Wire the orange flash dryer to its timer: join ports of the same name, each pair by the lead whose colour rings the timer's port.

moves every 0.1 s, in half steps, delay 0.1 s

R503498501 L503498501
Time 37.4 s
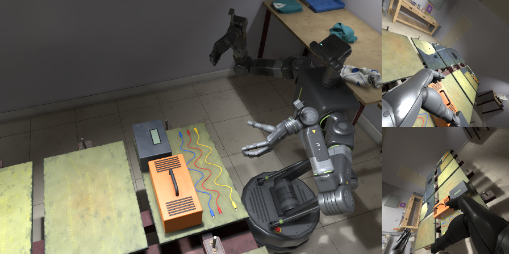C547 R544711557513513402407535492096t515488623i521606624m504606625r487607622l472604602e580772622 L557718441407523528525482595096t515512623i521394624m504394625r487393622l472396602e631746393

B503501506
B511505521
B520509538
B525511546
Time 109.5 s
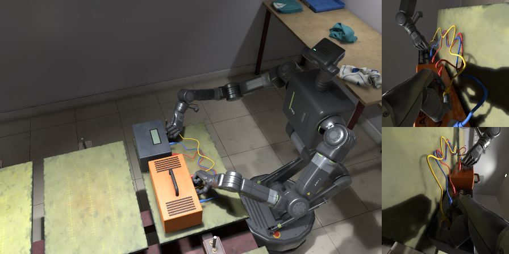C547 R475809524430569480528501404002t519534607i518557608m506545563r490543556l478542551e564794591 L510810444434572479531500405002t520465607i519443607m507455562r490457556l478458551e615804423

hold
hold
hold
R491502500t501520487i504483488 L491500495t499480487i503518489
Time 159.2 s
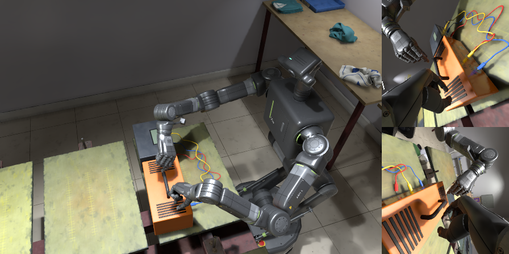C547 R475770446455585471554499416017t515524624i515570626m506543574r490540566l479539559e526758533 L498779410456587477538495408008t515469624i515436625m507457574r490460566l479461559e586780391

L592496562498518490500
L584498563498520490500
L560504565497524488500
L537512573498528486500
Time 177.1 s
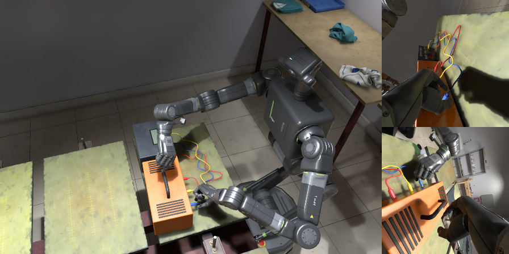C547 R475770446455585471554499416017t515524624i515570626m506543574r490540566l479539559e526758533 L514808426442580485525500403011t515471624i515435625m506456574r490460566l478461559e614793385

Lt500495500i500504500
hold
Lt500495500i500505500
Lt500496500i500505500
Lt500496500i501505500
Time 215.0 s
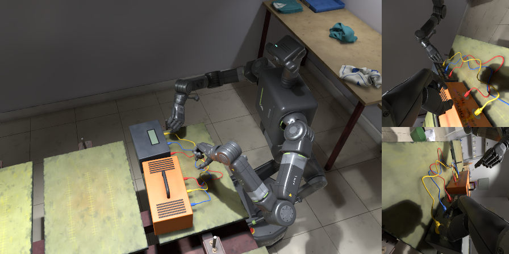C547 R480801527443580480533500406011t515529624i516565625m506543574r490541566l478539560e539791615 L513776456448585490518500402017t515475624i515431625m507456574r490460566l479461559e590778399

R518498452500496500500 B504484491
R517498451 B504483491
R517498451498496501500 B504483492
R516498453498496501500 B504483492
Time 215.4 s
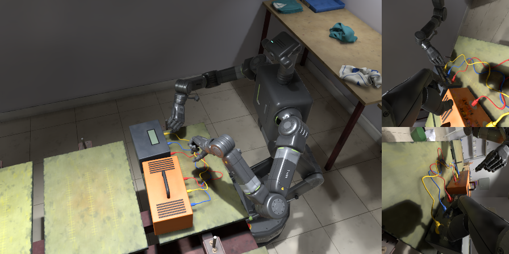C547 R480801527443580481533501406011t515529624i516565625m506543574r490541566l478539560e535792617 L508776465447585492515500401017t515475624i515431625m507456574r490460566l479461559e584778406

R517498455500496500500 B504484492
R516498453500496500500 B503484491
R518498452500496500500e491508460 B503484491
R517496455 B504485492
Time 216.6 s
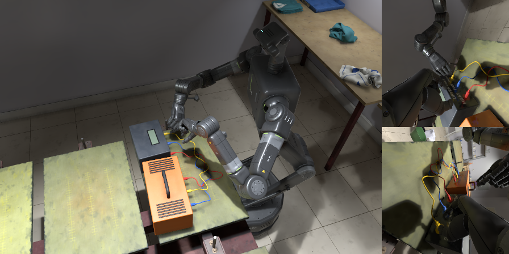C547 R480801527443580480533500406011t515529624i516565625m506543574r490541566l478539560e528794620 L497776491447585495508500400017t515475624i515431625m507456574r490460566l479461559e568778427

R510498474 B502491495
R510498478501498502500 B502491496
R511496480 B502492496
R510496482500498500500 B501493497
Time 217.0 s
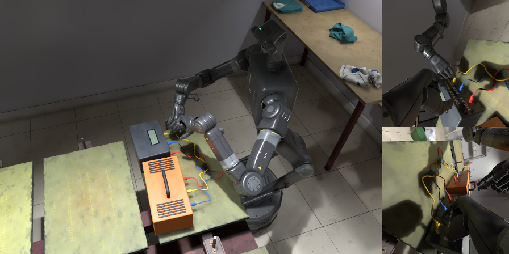C547 R480801527443580481533501406011t515529624i516565625m506543574r490541566l478539560e526794621 L495776496447585496507500400017t515475624i515431625m507456574r490460566l479461559e565778431

R505498487 B501495497
R506498489 B501496498
R505498491 B501497498
R505498496498498501500 B501498499
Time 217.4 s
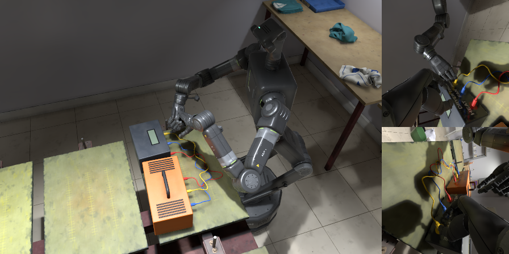C547 R481801527443580481533501406011t515529624i516565625m506543574r490541566l478539560e526794621 L494776499447585497506500400017t515475624i515431625m507456574r490460566l479461559e563778434

R504498498
hold
hold
hold
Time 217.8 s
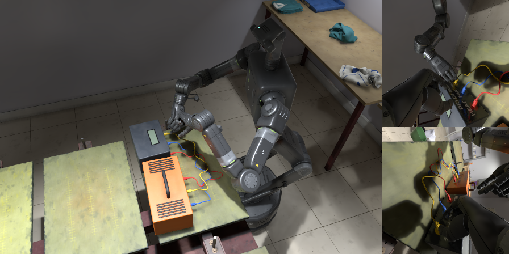C547 R480801526443580480534500406011t515529624i516565625m506543574r490541566l478539560e525794621 L494776500447585497506500400017t515475624i515431625m507456574r490460566l479461559e562778435

hold
hold
R499502503 L486500502
R495504502 L465500500
R493506503500502500500 L435504501
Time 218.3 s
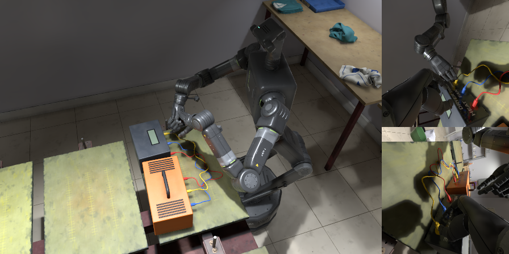C547 R480801526443580480534500406011t515529624i516565625m506543574r490541566l478539560e526794621 L492776500447585497506500400017t515475624i515431625m507456574r490460566l479461559e560779436

R493506503 L412506500
R497504503 L400506502
L395506501
L393506500
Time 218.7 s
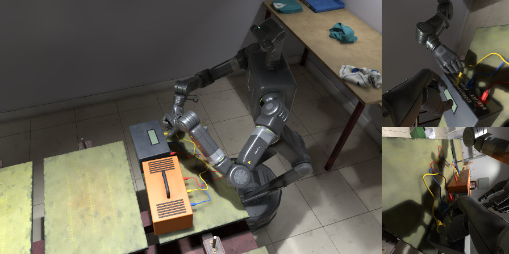C547 R479803527443580480533500406011t515529624i516565625m506543574r490541566l478539560e526794621 L474778499447585497506500400017t515475624i515431625m507456574r490460566l479461559e548778444

L393506500
L394506500
L394506500
L393504500
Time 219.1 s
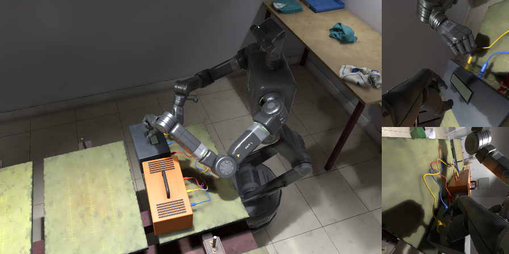C547 R479803527443580480533500406011t515529624i516565625m506543574r490541566l478539560e526794621 L452780499448585497506500400017t515475624i515431625m507456574r490460566l479461559e536774456

L397506501
L408512500
L423518500
L452530500
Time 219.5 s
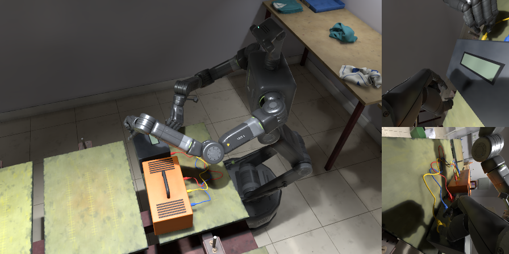C547 R479803527443580480533500406011t515529624i516565625m506543574r490541566l478539560e526794621 L433782499448585497506500400017t515475624i515431625m507456574r490460566l479461559e527767466

L478538501
L497536499
L502524499
L503510501
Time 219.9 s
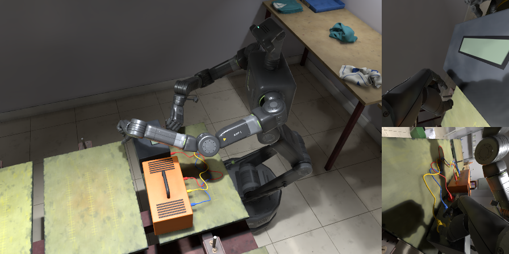C547 R479803527443580480533500406011t515529624i516565625m506543574r490541566l478539560e526794621 L426789499447585497506500400017t515475624i515431625m507456574r490460566l479461559e524766471

L501502502500500500500
hold
hold
L503498503
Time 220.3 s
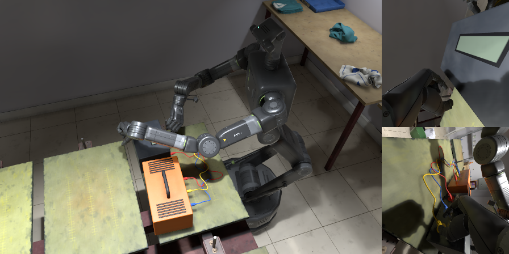C547 R479803527443580480533500406011t515529624i516565625m506543574r490541566l478539560e526794621 L426791499447585497506500400017t515475624i515431625m507456574r490460566l479461559e524766472

hold
hold
R503498503
hold
R502498504
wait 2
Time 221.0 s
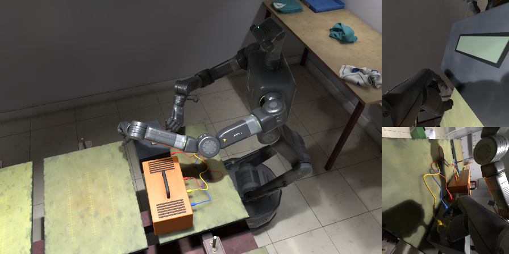C547 R479803527443580480533500406011t515529624i516565625m506543574r490541566l478539560e526795622 L426791499447585497506500400017t515475624i515431625m507456574r490460566l479461559e524766471

hold
R501512502 L508502503
R498524501 L513506505
R498528501 L513508505
R500520500 L509504505
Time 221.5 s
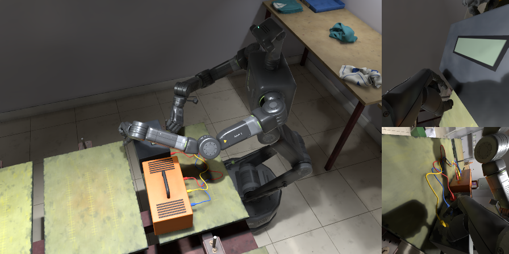C547 R478806527443580480533500406011t515529624i516565625m506543574r490541566l478539560e527795622 L428792499447585497506500400017t515475624i515431625m507456574r490460566l479461559e525768471

hold
hold
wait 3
L503496503
L504494505
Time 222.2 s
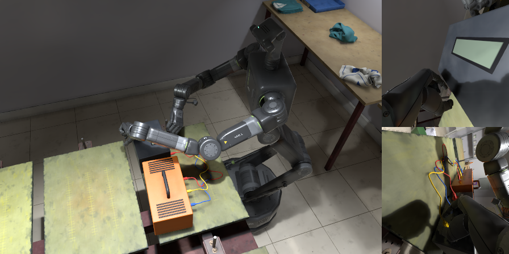C547 R478808527443580480533500406011t515529624i516565625m506543574r490541566l478539560e528797622 L428793500447585497506500400017t515475624i515431625m507456574r490460566l479461559e526769470

hold
hold
hold
Rt500504500i500496500
hold
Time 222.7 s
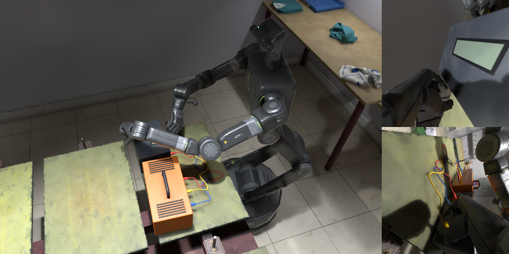C547 R478808527443580480533500406010t515529624i516565625m506543574r490541566l478539560e528797622 L429792500447585497506500400017t515475624i515431625m507456574r490460566l479461559e526769470

Ri500495500
Rt500503500i500495500
Rt500503500i500495500
hold
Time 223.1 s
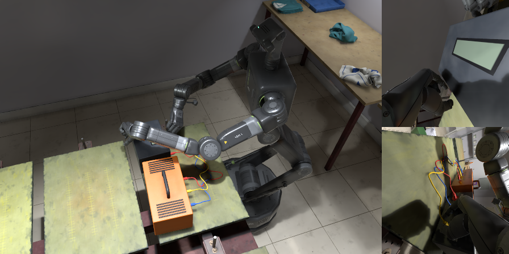C547 R478808527443580480533500406002t515534624i516558626m506543574r490541566l478539560e528797622 L429792500447585497506500400017t515475624i515431625m507456574r490460566l479461559e526769470

Rt500503500
Rt500503501
Rt500499500i500498499
Rt501503499i501494498m500500499r500500499l501500499
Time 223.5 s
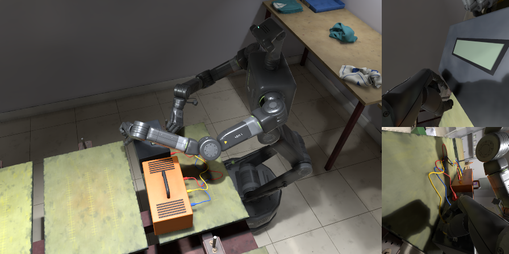C547 R478808527443580480533500406000t515536624i516557626m506543574r490541566l478539560e528797622 L429792500447585497506500400017t515475624i515431625m507456574r490460566l479461559e526769470

Rt501507497i502490497m500500497r500500497l501500497
hold
Rt500504499i500495499m500500497r500500497
Ri500495499m500500497r500500497l501500498
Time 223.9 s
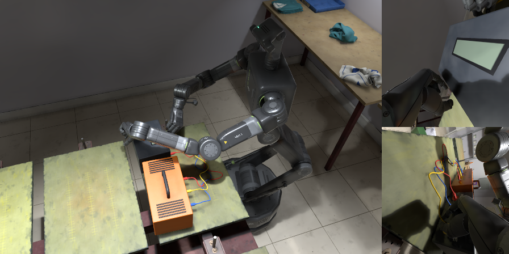C547 R478808527443580480533500406000t515537624i516553625m506543571r490541563l479539557e528797622 L429792500447585497506500400017t515475624i515431625m507456574r490460566l479461559e526769470

Rt500505498m500500497l501500498
Ri501494498m500500497r500500497l500500498
Rm500500497r500501497l500500498
Rt501506499m500500497l500501498
Rt501507499i501494498m500501498
Rr500501499
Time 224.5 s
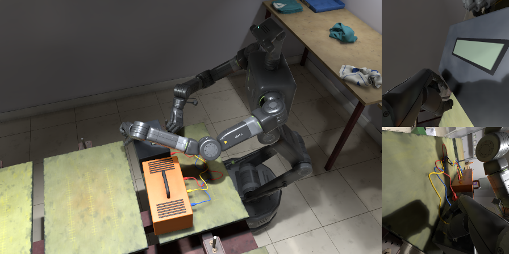C547 R478808527443580480533500406000t515536624i517553625m507544566r490541559l479540553e528797622 L429792500447585497506500400017t515475624i515431625m507456574r490460566l479461559e526769470

Rt500503499i500498499m500500501r500500501l500500501
Rt500497500i499506500m500499505r500499504l501499504
Rt500493500i499511500m500500504l500499503
Rt500492500i499511500m500500503
Rm500500502r500500502l500500502
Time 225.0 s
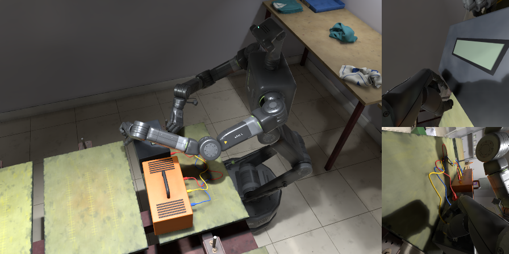C547 R478808527443580480533500406004t515533624i516560625m507544570r490540562l479539556e528797622 L429792500447585497506500400017t515475624i515431625m507456574r490460566l479461559e526769470

Rt500497500m500500502r500500502
Rm500500502r500500502
Rm500500502r500500502l500500502
Rm500500502r500500502
R500496500
Rm500500501
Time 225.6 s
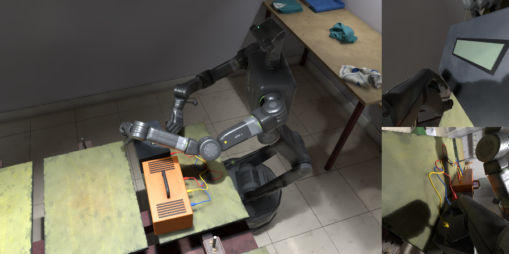C547 R478808527443580480533500406011t515528624i515565625m507544573r490540565l478539559e528797622 L429792500447585497506500400017t515475624i515431625m507456574r490460566l479461559e526769470

Rl501500500
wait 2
Rt500504500i500496500
R501496502
Rt500504500i500496500
